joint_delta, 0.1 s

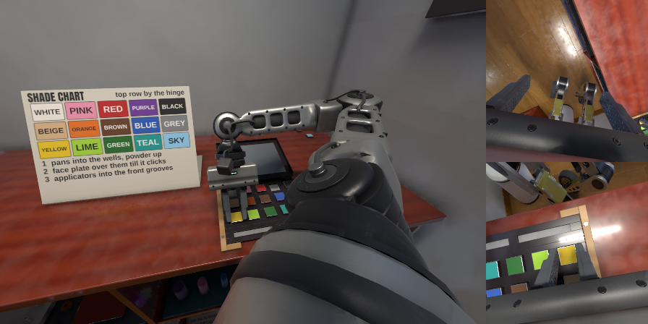R joints 52 96 -55 133 -62 88 -95, 222 -287 24, -30 35 -89, 76 65 0, 27. L joints 139 27 -115 81 -49 97 -133, 442 147 253, 0 0 -100, 0 -100 0, 110. Torso joints 219. Base. Head -60 34. Camera 84 -77 350, 41 -72 -57, -87 -50 0

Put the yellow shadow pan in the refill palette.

R499500499500499499500515 L500500500500500500500500 B500500500 E501500
